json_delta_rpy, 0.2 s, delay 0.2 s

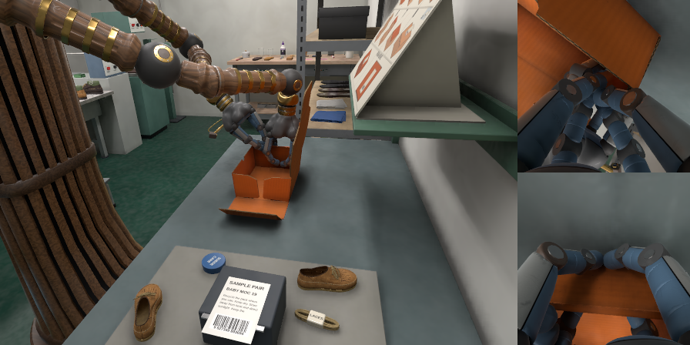R 672 250 29, -11 5 -99, 68 -72 -11, 15, tips 0 -14 175, 13 0 175, -6 21 172, -22 6 171. L 612 235 94, 70 -7 -71, -70 12 -70, 0, tips 0 -6 173, 13 4 182, 12 -12 182, -12 -14 181. Base. Camera 855 -794 500, -22 87 -44, 97 23 -4

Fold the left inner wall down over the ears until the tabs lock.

{"right": {"grip": 0.30, "thumb": {"thumb_x": 0.0, "thumb_y": -5.0, "thumb_z": 1.2}, "index": {"index_x": 2.3, "index_y": 0.0, "index_z": 0.3}, "middle": {"middle_x": 1.1, "middle_y": -0.1, "middle_z": 1.0}, "ring": {"ring_x": -0.9, "ring_y": -0.5, "ring_z": 0.5}}}
